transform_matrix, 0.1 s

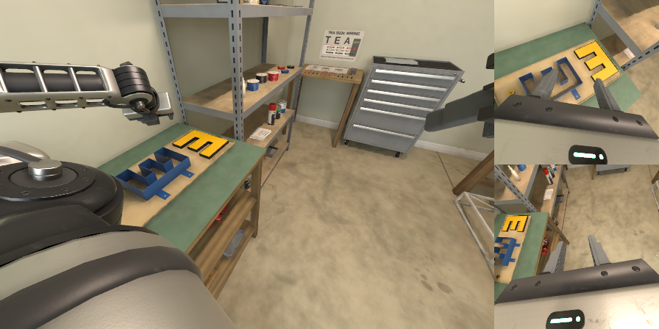R 386 13 438, 66 39 -64, 50 -87 0, 44. L 291 626 276, 34 68 -65, 89 -45 0, 69. Base. Head 44 40. Camera 101 59 525, 56 53 -64, 69 -72 0
right matrix: 0.557 0.501 0.662 0.386 0.318 -0.866 0.387 0.013 0.767 -0.005 -0.642 0.438; gripper: 0.044
left matrix: 0.295 0.892 0.342 0.291 0.583 -0.452 0.676 0.626 0.757 0.000 -0.653 0.276; gripper: 0.069
base: 0.000 0.000 0.000
head: 0.764 0.692

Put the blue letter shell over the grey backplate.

right matrix: 0.558 0.501 0.662 0.386 0.318 -0.866 0.386 0.013 0.767 -0.005 -0.642 0.437
left matrix: 0.195 0.955 0.226 0.277 0.624 -0.298 0.723 0.653 0.757 0.000 -0.653 0.245
